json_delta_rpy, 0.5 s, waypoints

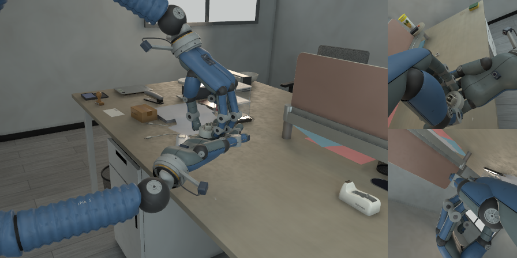R 834 333 350, 17 49 86, 25 82 -52, 46, tips 92 165 119, 46 229 155, 8 245 162, -31 231 155. L 801 355 267, -2 6 -100, -95 31 4, 45, tips 27 -39 198, 42 -109 200, 11 -111 200, -18 -68 90. Camera 968 -557 625, -21 91 -37, 97 23 2

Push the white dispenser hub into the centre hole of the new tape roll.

{"right": {"position": {"x": 1.0, "y": -0.3, "z": 0.1}, "rotation": {"roll": -0.7, "pitch": 0.5, "yaw": -0.1}, "thumb": {"thumb_x": -0.2, "thumb_y": -0.3, "thumb_z": 0.3}, "middle": {"middle_x": 0.0, "middle_y": -0.8, "middle_z": 0.2}, "ring": {"ring_x": 0.0, "ring_y": -0.1, "ring_z": 0.1}}, "left": {"position": {"x": -0.3, "y": -0.8, "z": -1.1}, "rotation": {"roll": -0.1, "pitch": 0.1, "yaw": 0.0}, "grip": 0.41, "thumb": {"thumb_x": 0.0, "thumb_y": 8.3, "thumb_z": 0.1}, "index": {"index_x": 0.1, "index_y": -10.8, "index_z": -0.4}, "middle": {"middle_x": 0.0, "middle_y": -8.5, "middle_z": -0.4}, "ring": {"ring_x": 0.1, "ring_y": 2.7, "ring_z": 15.9}}}
